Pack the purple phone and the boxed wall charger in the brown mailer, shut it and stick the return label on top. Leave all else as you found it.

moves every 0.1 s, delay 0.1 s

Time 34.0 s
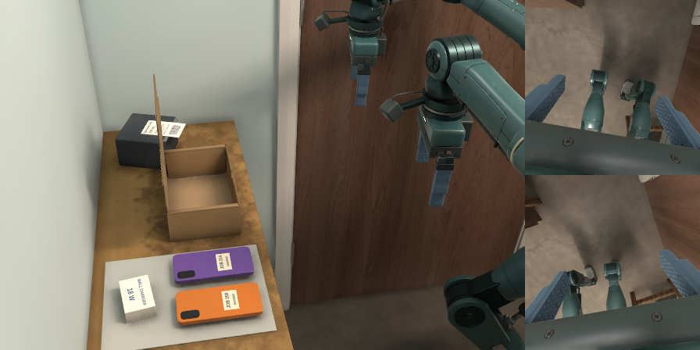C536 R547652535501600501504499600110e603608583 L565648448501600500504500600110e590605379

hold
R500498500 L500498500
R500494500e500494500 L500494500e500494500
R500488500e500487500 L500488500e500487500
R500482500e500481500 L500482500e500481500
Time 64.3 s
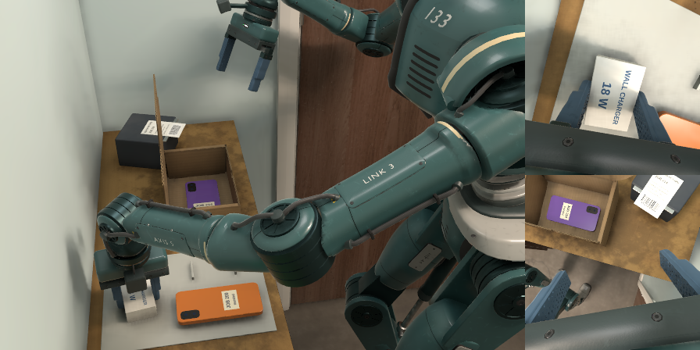C536 R483652545467591474439500579110e563639579 L444699431496599517595499531050e506621384

L511480506e500489486
L520477512500501500500
L531477519500502500500
L539480523500503499500
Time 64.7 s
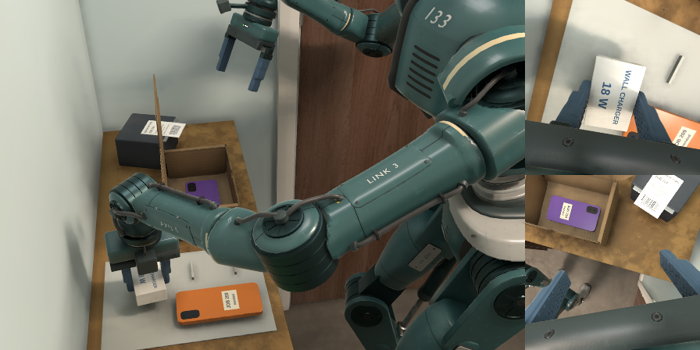C536 R483652545467591474439500579110e563639579 L452690436496599516596499529050e507617377

L543483526500503499500
L543484528500503499500
L536485533500503500500e496496505
L527486539500503499500
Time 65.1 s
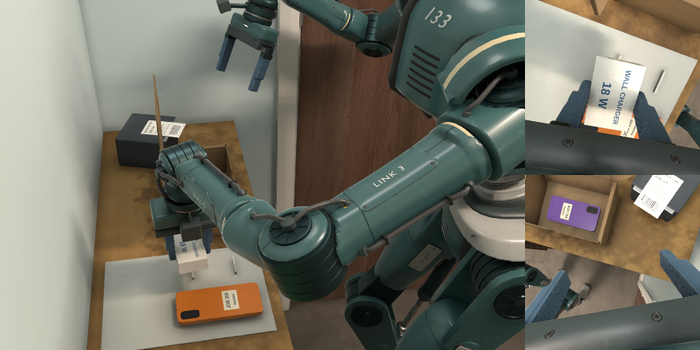C536 R483652545467591474439500579110e563639579 L469683448496599516597499525050e508616375

L516487546500503499500
L506489551500503500500
L499491553500503500500
L495494554501503500500
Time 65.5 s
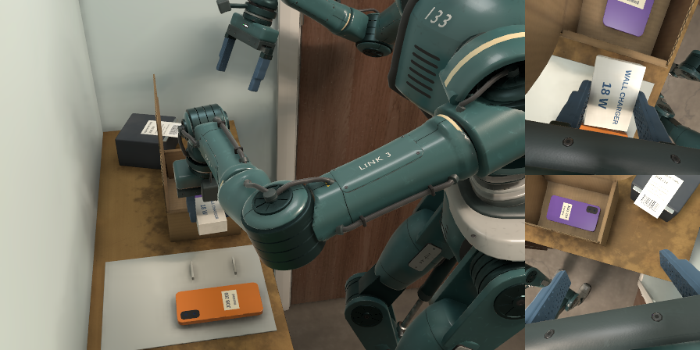C536 R483652545467591474439500579110e563639579 L473678469498599516598499521050e502616391

L491497554501502500500
L488499553500502500500e495496556
L487500550500503500500e498493556
L488501544
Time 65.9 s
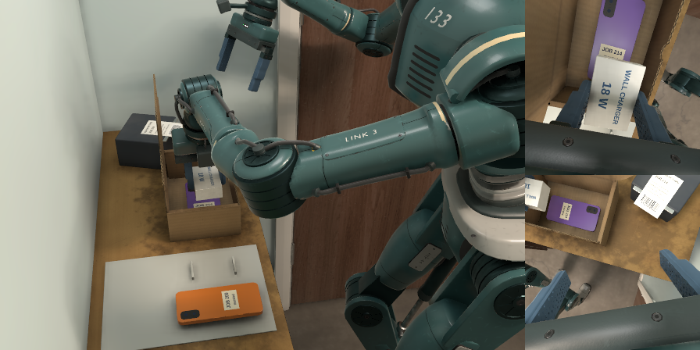C536 R483652545467591474439500579110e563639579 L469677491499599516598498517050e500615415

L491501532501502501500
L494500520
L496500509
hold
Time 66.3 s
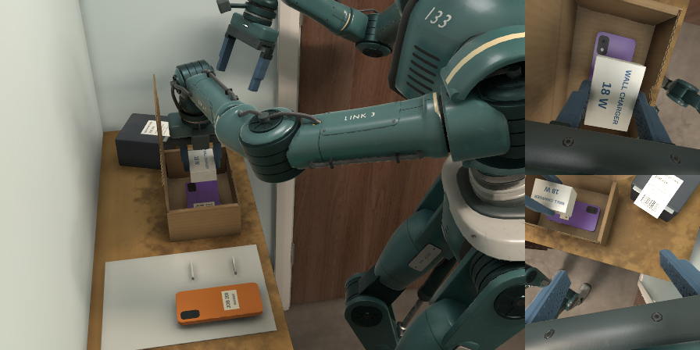C536 R483652545467591474439500579110e563639579 L467677501499599517599498516050e502614426

hold
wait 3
L500501500
hold
hold
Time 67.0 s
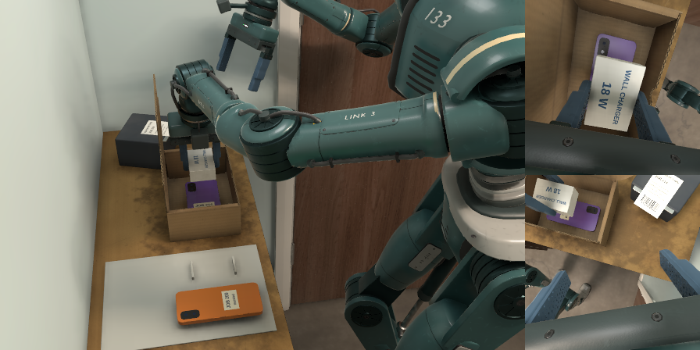C536 R483652545467591474439500579110e563639579 L466678501499599517599499516050e502614426

L500500500
hold
L500502500
L500510500
L500520500
L501531500
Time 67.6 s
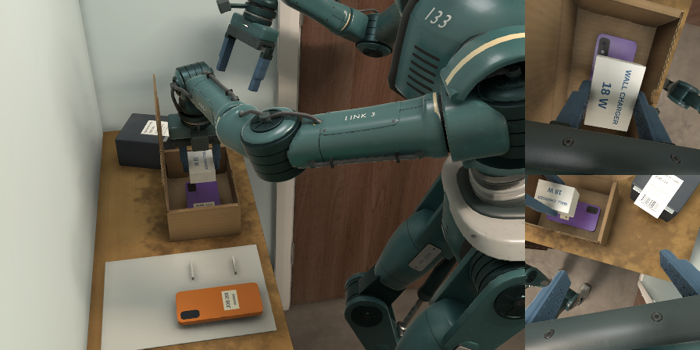C536 R483652545467591474439500579110e563639579 L466681501499599517599499515050e503616427

L501537500
L501533500
L500523500
L500513500
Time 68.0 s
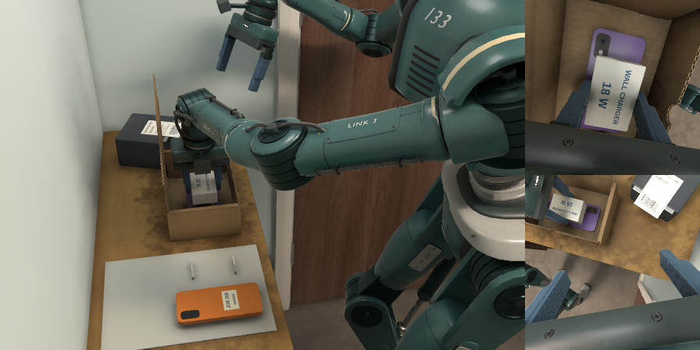C536 R483652545467591474439500579110e563639579 L467694501499599517599498516050e507622431

L500507500
hold
L500501500500500500512
hold
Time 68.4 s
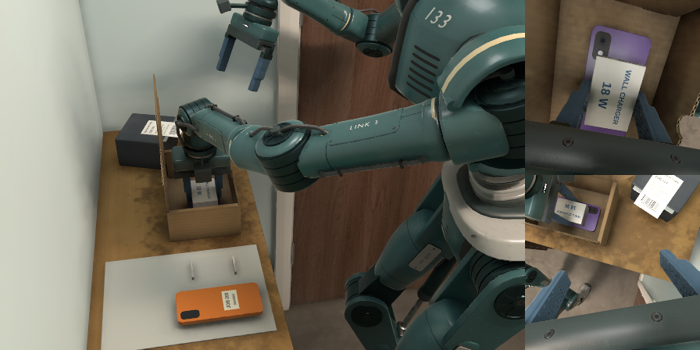C536 R483652545467591474439500579110e563639579 L467697501499599517599499515050e507623432

hold
hold
hold
hold
R497499498500498500460 L500493500
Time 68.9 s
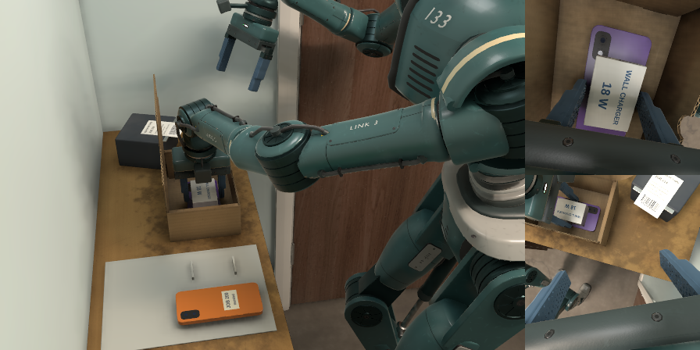C536 R483652545467591474439500579110e563639579 L467697501499599517599499515062e507623432

R494497496501495500460 L500485500
R489495493502491499460 L499472498
R485494490502488499460 L500462496501500500500e487482481
R481492488502485499460e472488498 L502457489504500501500
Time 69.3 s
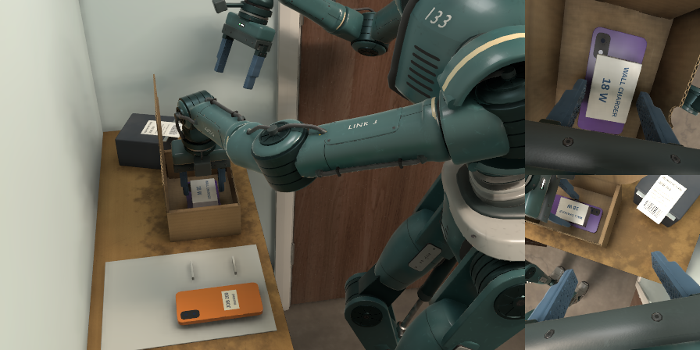C536 R480650543470591473432500573082e556638578 L467689501499598517599499515062e504618427

R479491487502483499462e470483499 L505456482507500501478
R478490486502482500500e468483495 L507457473510500501500
R478491486502482500500e469484493 L509460468513500501500
R478492487503483499500e469482492 L508463464514500502500
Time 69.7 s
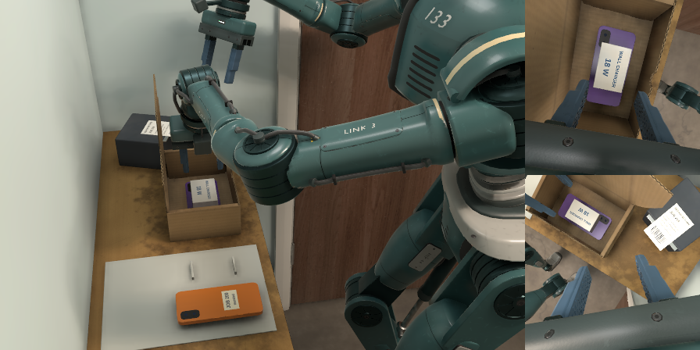C536 R471647537479593469416499554046e543631577 L469670492496596528599499516047e500614404

R477493488503483499500e470482489 L504464463514500502500
R476496491503482500500e472482488 L497467461514500502500
R476500493502482500500e474482488 L491470461515500502500
R475504496502483499500e475484486 L483476463515500502500
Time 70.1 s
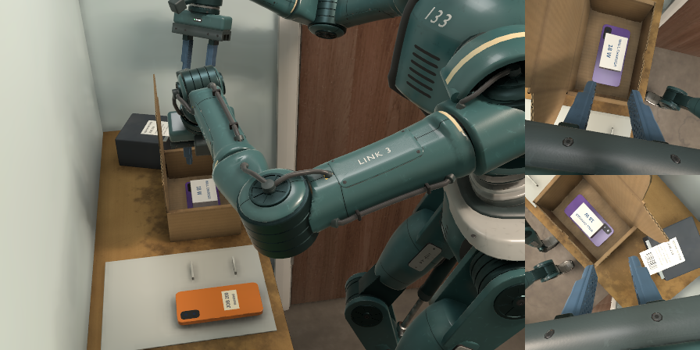C536 R461645533489594468404499530040e530623572 L469656476493588548599499516040e505613379

R474506498503483499500 L476482468514500502500
R473507499503482500500 L471492478513500501500
R474508500503483500500 L471500488512500501500
R477508500503484500500 L477505496509500501500
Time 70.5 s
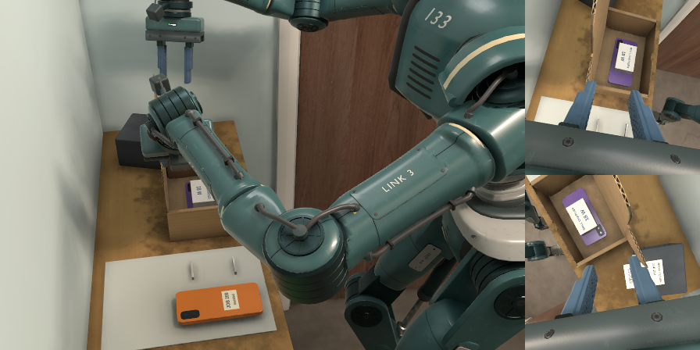C536 R450647532499595470400500504040e519616563 L459649465492576565599498515040e510616370

R480506500502486500500 L483506500505500501500
R485504500502490500500 L491504502502500501500
R491503500501494500500
R496501500
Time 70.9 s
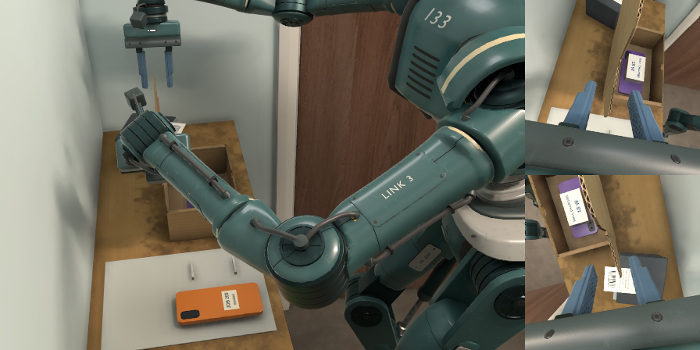C536 R442649533505596473401501485040e512610555 L453651464491571570599498515040e510618372

hold
R499500500
hold
hold
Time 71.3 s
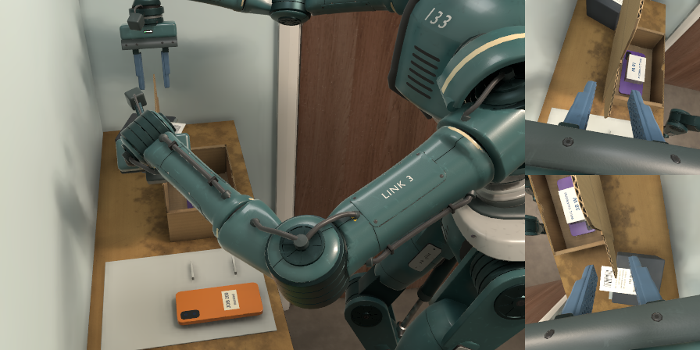C536 R441650533505596473401501484040e512610555 L453651465491571570599498515040e510618372

R501506500500499500494 L502504499500499500494
R501512499 L503510499
R501519499 L503517499
R500524499500499500486 L502522500500500501486
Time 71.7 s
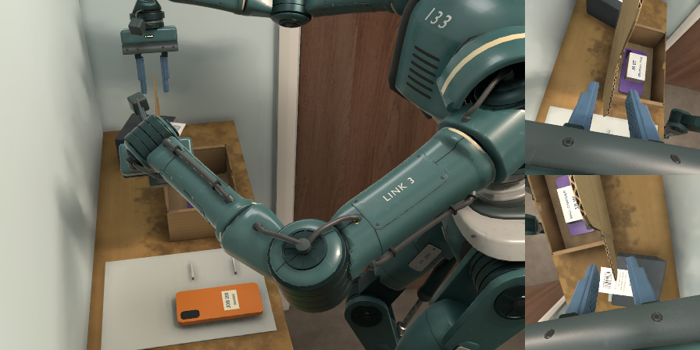C536 R442654532505596473401501483034e513612554 L454655464490571570599498516034e511620372

R500526500 L501526500
R500526500 L501526500
R500522500 L500522500
R500517500 L500517500
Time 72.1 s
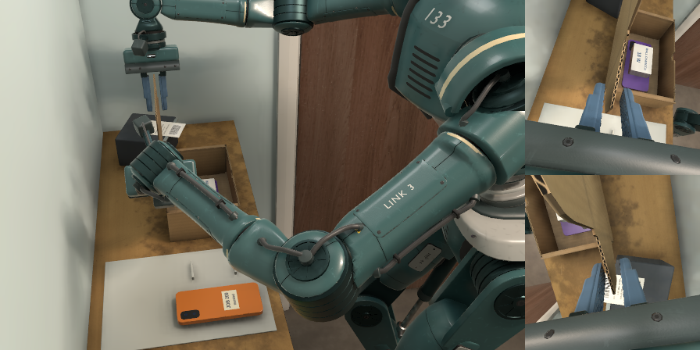C536 R442665532506596473402501482020e513616553 L454665464489571570599499516020e513625373

R500509500 L500509500
L500503500
hold
R500500500500500501480 L500500500500499500480
hold
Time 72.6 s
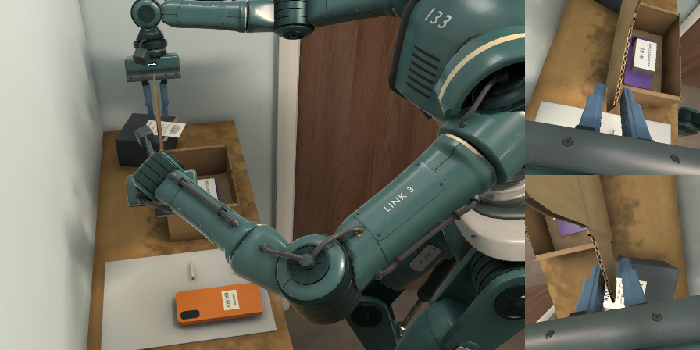C536 R442667532506596473402501482020e514617553 L454668464489571570599499516020e513626373

hold
hold
hold
hold
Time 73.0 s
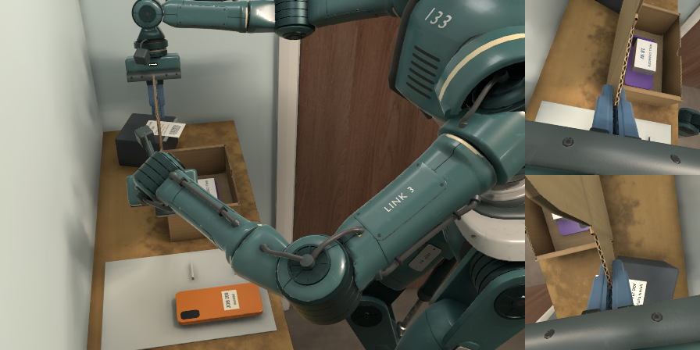C536 R442667532505596473402500482002e514617553 L454668464489571570599499517002e513626373

R501500500500504500500 L501500501500497500500
R502500500500508500500 L502500501500493500500e501496495
R504500500500512500500 L504500502500488499500
R505500499500516500500 L505500503500484499500
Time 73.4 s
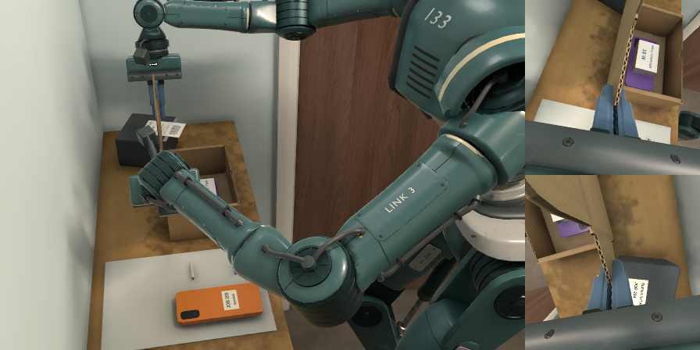C536 R443667532503596473401500490002e516619555 L455668464483571568597500524002e514625371

R507500499500518500500 L507500503500482499500
R507499499500519500500 L507500503500482499500
R507499499500519500500 L506500504500481499500
R506500498500519500500 L506501505499481499500
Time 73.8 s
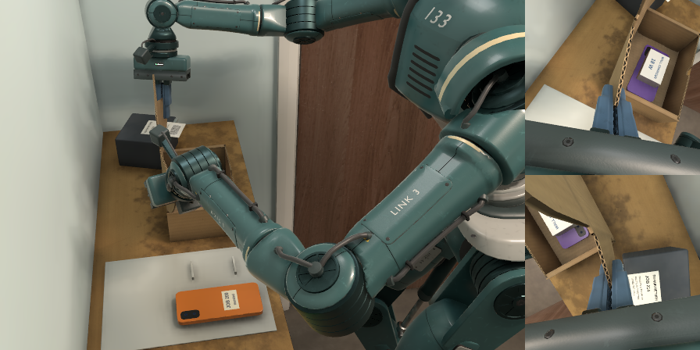C536 R445667532496596473401500517002e522624560 L457668465466571561587500549002e517626368

R506500498500519500500 L505501505499481499500
R506500497500519500500 L505501505500481499500
R506500497500519500500 L505501505500481499500
R506499497500519500500 L504500505500481499500
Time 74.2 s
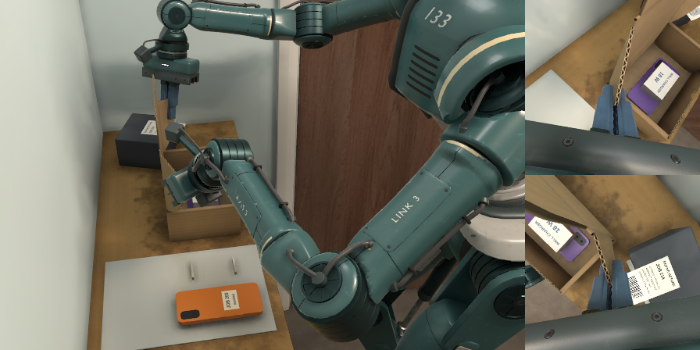C536 R448667531488596476410500543002e526628563 L459668467450571549570500572002e519633373

R505499497500519500500e508505506 L503500506500481499500
R505500496500519500500 L503501506500481499500
R505500496500519500500 L504501506500481499500
R505500496499519500500 L504501506500481500500
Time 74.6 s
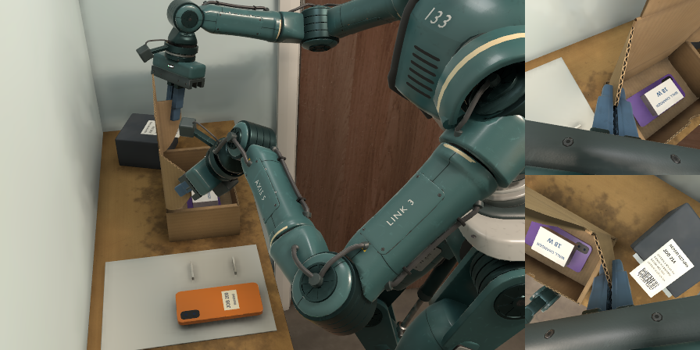C536 R450667530482596480426500567002e529631565 L461668469438571533547500588002e519640382

R505500495499519501500 L503501506500481500500
R505500495499519501500 L502502506500481500500e498508529
R504500495499519502500 L502502507500481501500e498506530
R504500495499519502500 L503502507500481502500
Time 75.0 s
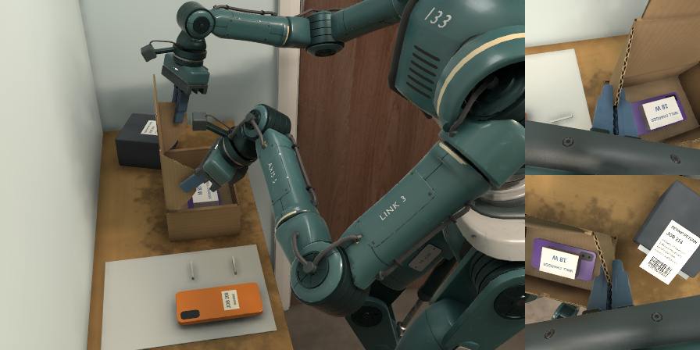C536 R452667528476596486447499585002e532634565 L462668472430570514520501598002e519644395

R505501495498518504500 L503503507500482503500
R506502495497518505500 L504504506500483505500
R507503495496517507500 L505505506500484507500
R507504496496515509500 L505506506500485509500
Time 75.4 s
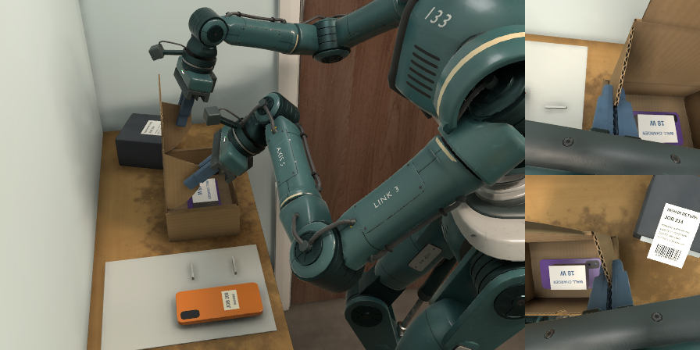C536 R454668525466594491472499596002e537638565 L464669475424565494494502600002e521647407

R508506497495513512500 L506507505500487511500
R508507498495511513500 L507508505500489513500
R508508499494509515500 L507509504499491515500e507505514
R508509500495506516500 L507510503499494516500e506504511
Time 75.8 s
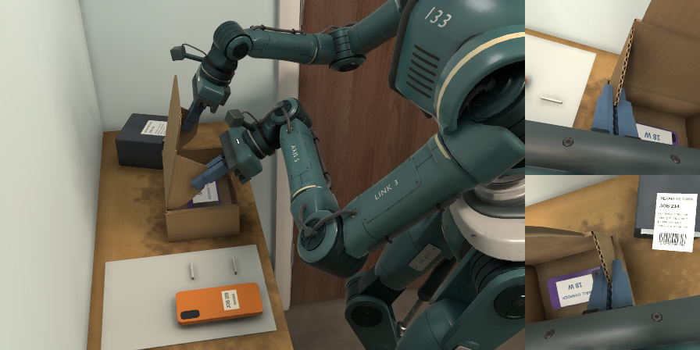C536 R458670524448585493490502599002e549645567 L466671477415549479475498597002e524649415

R508510501495503517500 L507511501498497517500
R508510502496502517500 L507512500497499517500
R507510502496501517500 L506512499495502516500
R505510502497500515500 L505511498494504514500
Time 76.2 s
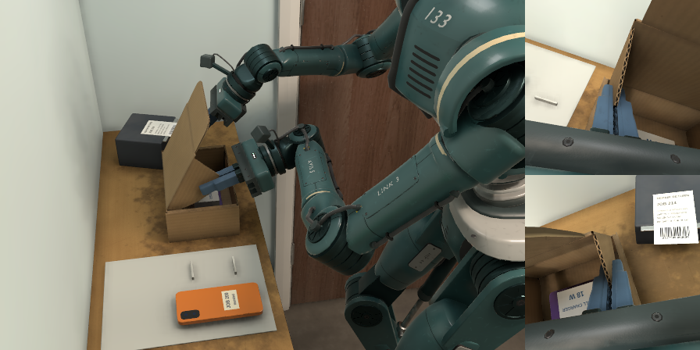C536 R461674524427568491493506600002e565649570 L469675478406524476474495596002e527652417

R504508502497500512500 L504509498494504511500
R503506501498500508500 L503507498496502507500
L501504499498501503500
hold
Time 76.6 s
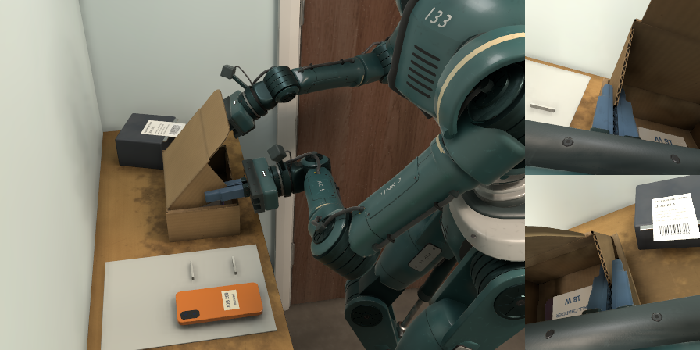C536 R463677524417555489491507599002e573651568 L470678478402508480480498598002e528652417

L500501499
hold
R500500501499500500512
hold
hold
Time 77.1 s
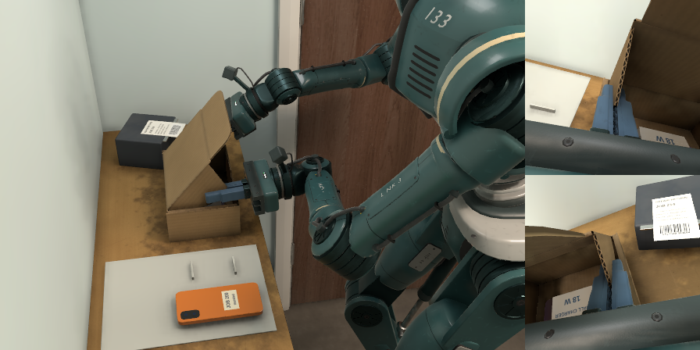C536 R463677524417554489491507599008e573651569 L470678478402507480480498598002e528652417

hold
R501500499
R505497499
R510494500
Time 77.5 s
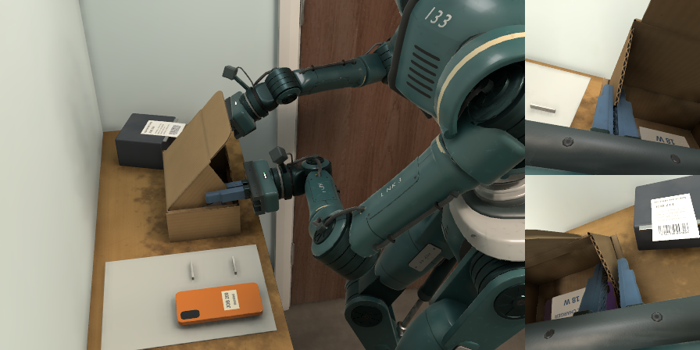C536 R463677524417555488491508599014e573651569 L470678478402507480480498598002e528652417

R517489502501500499500
R522485504e512489515
R520485504504498498500
R515488504507495496500
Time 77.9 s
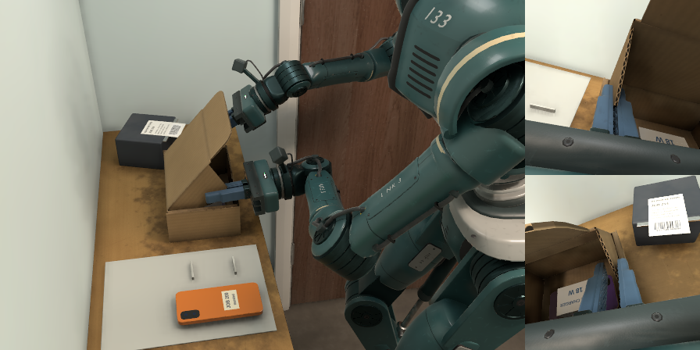C536 R471672525418556489491507599014e578647574 L470678478402507481480498598002e528653416

R508492504511493493500
R503494505513492491500
R500495506515491491500
R500495506515491491500
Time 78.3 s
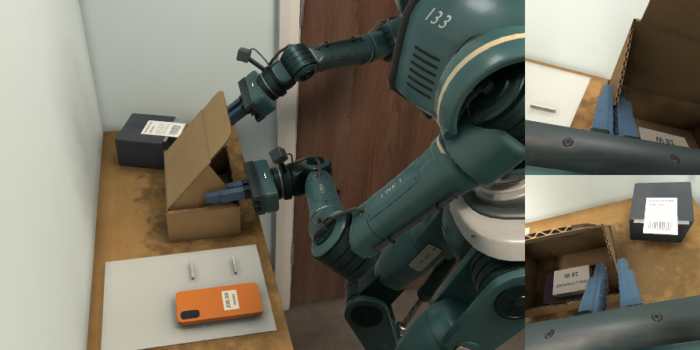C536 R474669527425566491481492598014e571640581 L470678478402507480480498598002e528653416

R500495505515491491500
R499495506515491491500
R499495506515491491500
R500495507515491491500
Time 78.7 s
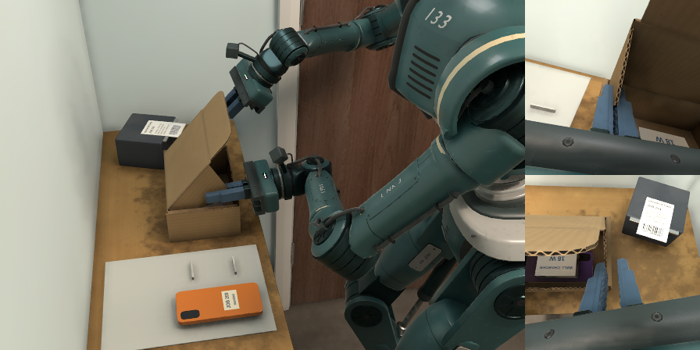C536 R474666530435576497465474590014e562635582 L470678478402507480480498598002e528653416

R500495506514491491500
R500495506514491490500
R500494506515491490500
R500494507515491491500
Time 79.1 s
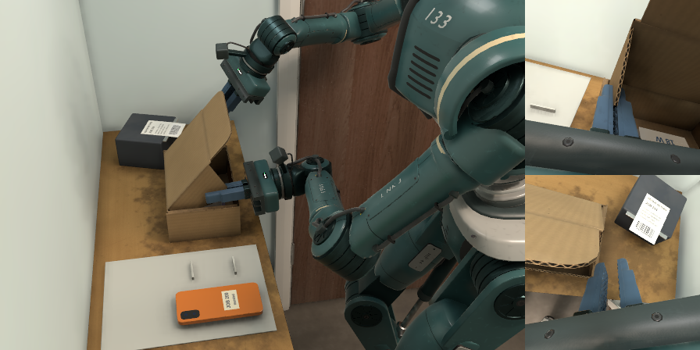C536 R474664533447584507449462577014e553632581 L470678478402507480480498598002e528653416

R500494507515491491500
R500494507515491491500
R500493507515491491500
R499493507514491492500
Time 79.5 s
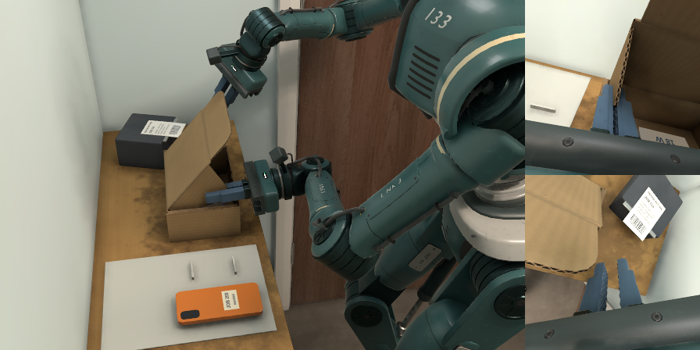C536 R474661536457588519434454560014e546629579 L470678478402507480480498598002e528653416

R497491504513490493500
R494489501511488495540
R491486499509485497500
R488483496507482498500
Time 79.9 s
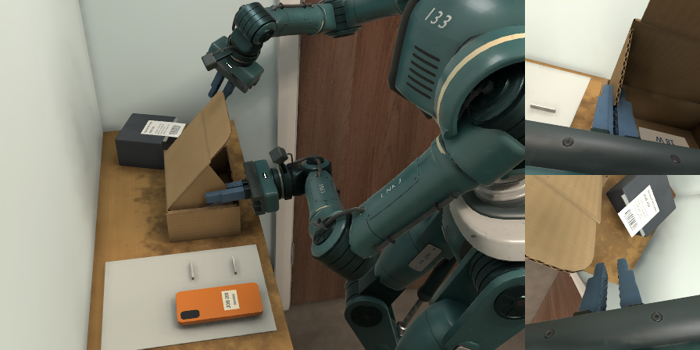C536 R472657537461588528421452539020e540626578 L470678478402507480480498598002e528653416

R487482494505481499500
R487482493505481500500
R487482494505482500500
R487482493505482500500
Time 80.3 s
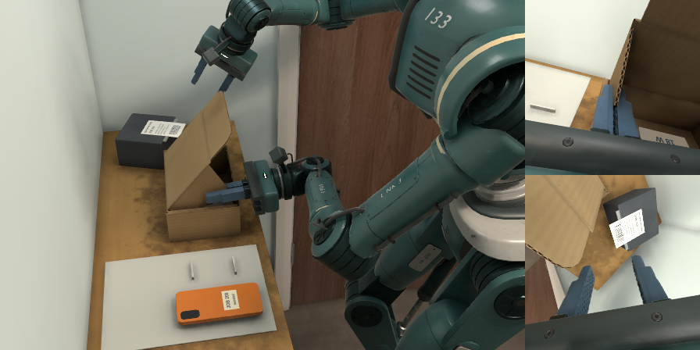C536 R467650535455586524413451512054e537621578 L470678478402507480480498598002e528653416

R490484487503483499500
R494488478500484499500
R499494464496486499500
R504499453492489498500
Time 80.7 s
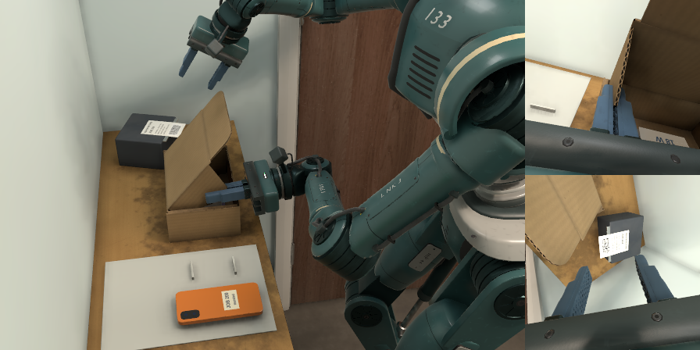C536 R463643528451586514413452489054e532620576 L470678478402507480480498598002e528653416

R508502447490492498500
R509502448490493498500
R507502460492494498500
R504502474494496498500
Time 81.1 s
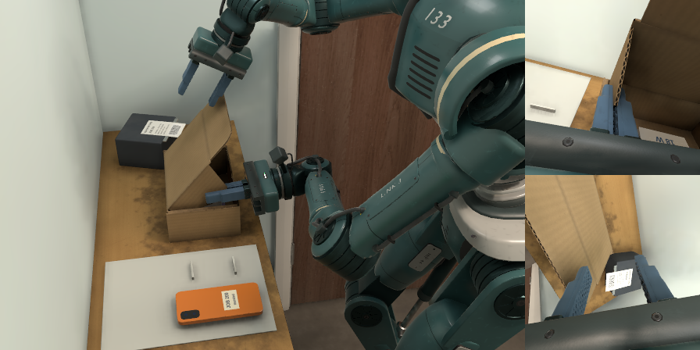C536 R466644506453588497413453485054e527624567 L470678478402507480480498598002e528653416

R502501488
hold
R500500500
hold
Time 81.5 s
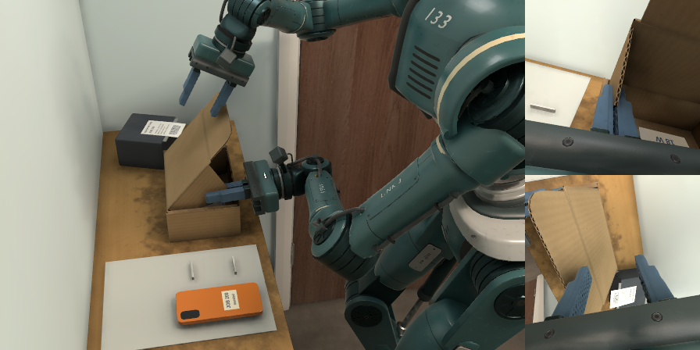C536 R467644502454589492413454485054e526624566 L470678478402507480480498598002e528653416

R500501500
R502504499
R505507498
R508510498500501499500
R510512499500501497500
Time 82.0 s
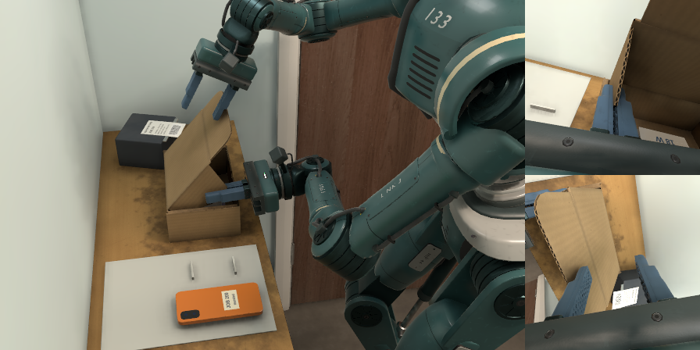C536 R468647501454589492413454485054e527626566 L470678478402507480480498598002e528653416

R511515500501500495500
R511518500501500494500
R510520500501500493500
R507521500501500493500
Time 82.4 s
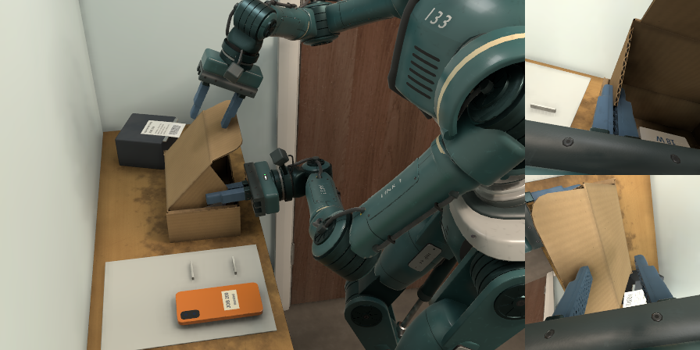C536 R472653501461592494409460485053e528628566 L471679477402506480480498598002e529653417

R504521500501500493500
R502521500501500494500
R499521499501500494500
R497521499501500493500
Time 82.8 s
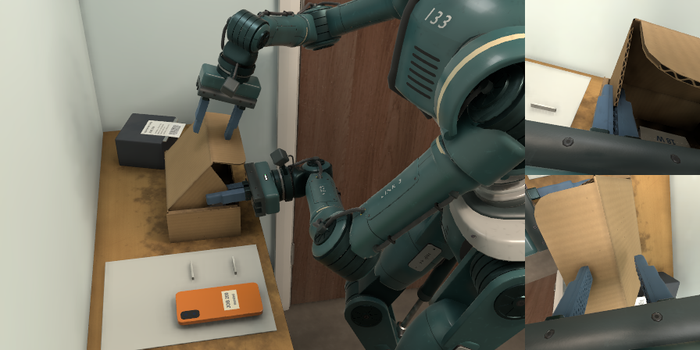C536 R472660501468595495407468485053e528629565 L471679477402507480480498598002e529653417

R494519499501499494500
R492517499501500495493
R491515498
R491513498500500500488
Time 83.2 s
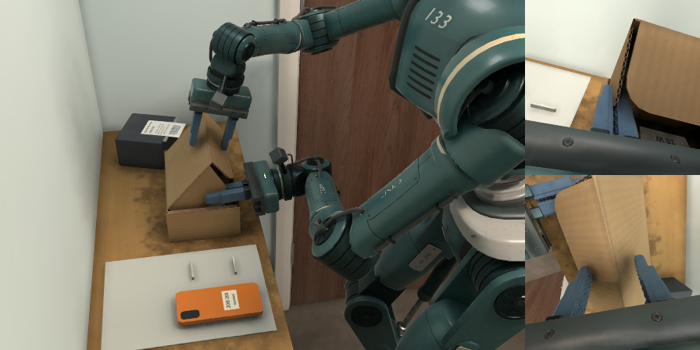C536 R470666501475597496404475484047e526631561 L470678477402508480480498598002e528653416

R491509498
R493509499499500500497
hold
R498505500
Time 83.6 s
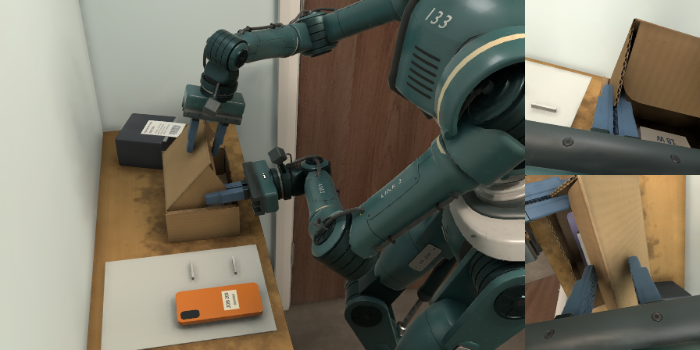C536 R467668500474597496405474484039e526631560 L470678477402508480480498598002e528653416

hold
hold
L501500501500500500510
hold
